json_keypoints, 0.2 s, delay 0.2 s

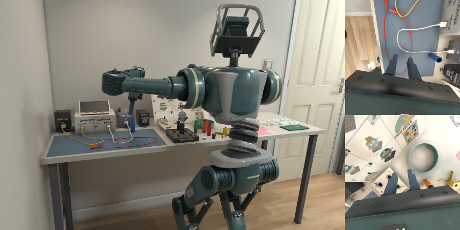R 484 -19 184, 23 -12 -97, -49 -87 -1, 28. L 316 418 168, 6 17 -98, 96 -28 0, 27. Base. Camera -885 655 460, 90 -36 -24, -36 -93 3
{"right": {"points": [456.1, -4.2, 300.1, 495.5, 1.8, 184.4, 471.9, -39.8, 184.1]}, "left": {"points": [309.1, 397.2, 285.7, 338.4, 410.9, 167.7, 293.1, 424.4, 167.5]}, "base": [0.0, 0.0, 0.000]}

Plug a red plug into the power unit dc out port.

{"right": {"points": [456.0, -3.0, 300.3, 495.2, 2.6, 184.5, 471.6, -38.9, 184.4]}, "left": {"points": [308.7, 397.9, 285.4, 338.1, 411.5, 167.5, 292.8, 425.0, 167.2]}, "base": [4.6, -16.5, -0.031]}
